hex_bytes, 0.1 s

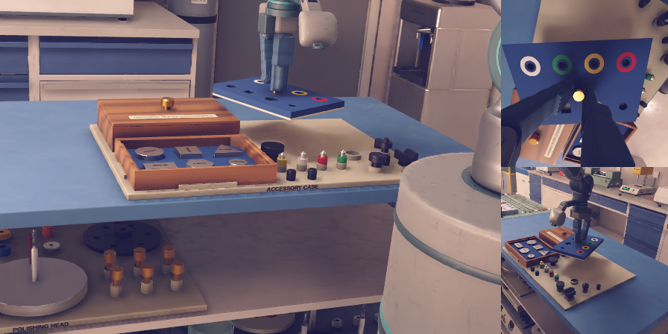R 78 323 1434, 1 100 1, 44 0 -90, 19. Base. Camera 455, 3 33 94, 100 -8 0

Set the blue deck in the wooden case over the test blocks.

7608747FA7FF7FD9A1E61800800800
